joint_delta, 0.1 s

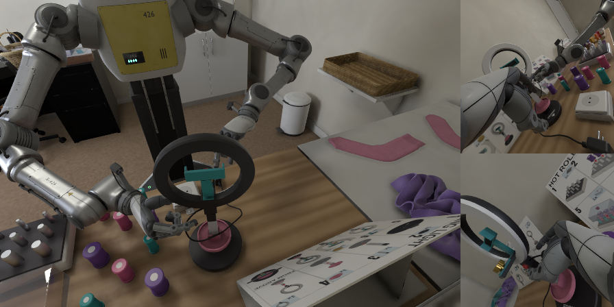R joints 43 39 -56 77 -124 -12 -87, 715 -10 959, 20 98 0, 98 -20 0, 30, tips 13 19 134, 16 83 135, 7 47 80, -11 43 71. L joints 32 64 -63 120 -3 -14 64, 569 125 938, 34 -41 -84, -55 64 -54, 46, tips 12 -8 134, 16 -94 136, 7 -47 80, -11 -43 71. Torso joints 747. Base. Camera 1039 -23 1405, -70 26 -66, 37 93 -3

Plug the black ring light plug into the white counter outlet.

R500500500500500500500501t499500500i500500500m500500500r500500499 L465495522506526483539499t499500500i500500500m500500499r500500500 B500500500
